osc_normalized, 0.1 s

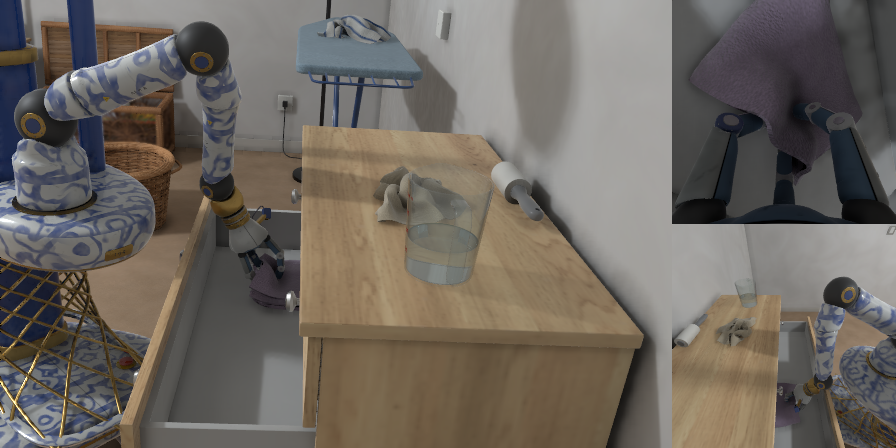R 301 368 28, 33 33 -88, 92 -33 22, 20, tips 0 -16 147, 17 11 148, -16 10 147. Camera 1305 -569 781, -60 69 -41, 73 68 7

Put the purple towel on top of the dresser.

[-0.052, -0.050, 0.096, 0.043, 0.017, 0.012, 0.98, 0.000, 0.009, -0.006, -0.008, -0.003, -0.004, 0.009, -0.004, -0.004]
